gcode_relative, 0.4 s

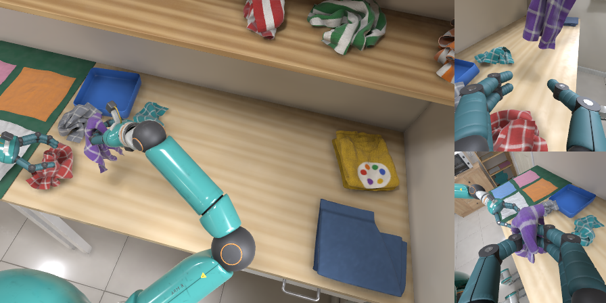R 523 -23 1129, 26 77 -57, 88 -44 -19, 1, tips 0 -9 143, 12 9 145, -12 10 145. L 498 188 956, 37 -82 -44, -92 -38 -6, 56, tips 0 37 145, 12 -36 147, -12 -36 147. Base. Camera 112 -435 1842, 53 9 -84, 25 -97 6

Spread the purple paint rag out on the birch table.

T1 G91 G1 X22.7 Y11.3 Z-1.8 A0.0 B-0.4 C-13.6 S0.0
T2 G91 G1 X16.4 Y-13.8 Z-2.8 A-3.2 B-2.0 C9.0 S50.2
T2 M100 (thumb) 0.0 -4.2 -0.1
T2 M100 (index) 0.0 3.4 -0.2
T2 M100 (middle) 0.0 3.7 -0.2
